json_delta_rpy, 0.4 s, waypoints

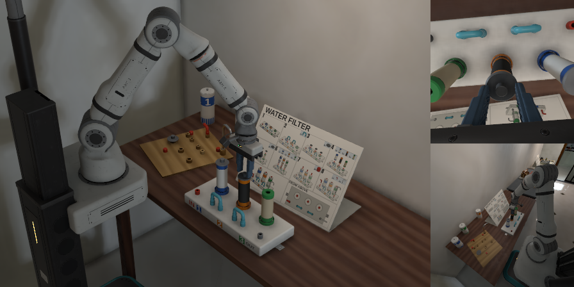R 407 -306 184, -1 1 -100, 0 100 1, 34. Base. Camera -796 -1515 1375, 56 63 -54, 75 -67 0

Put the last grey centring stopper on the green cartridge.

{"arm": {"position": {"x": 8.2, "y": 42.1, "z": 33.0}, "rotation": {"roll": -0.9, "pitch": -0.3, "yaw": 0.0}}, "base": {"forward": 0.3, "left": 0.0, "turn_left": 0.0}}
